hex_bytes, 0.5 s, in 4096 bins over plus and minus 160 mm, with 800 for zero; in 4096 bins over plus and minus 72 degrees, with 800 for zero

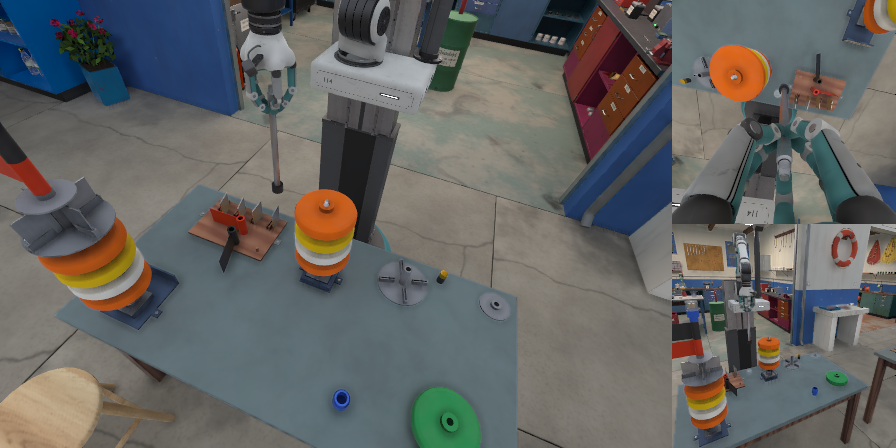R -113 347 654, 0 100 1, -45 0 89, 9, tips 0 -11 145, 11 -4 145, 8 10 146, -7 11 146, -12 -3 145. Base. Camera 913, 6 74 67, 100 -8 0

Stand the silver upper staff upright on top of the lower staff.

6D55E76A280480A793BE0800800800800800800800800800800800800800800800800800800
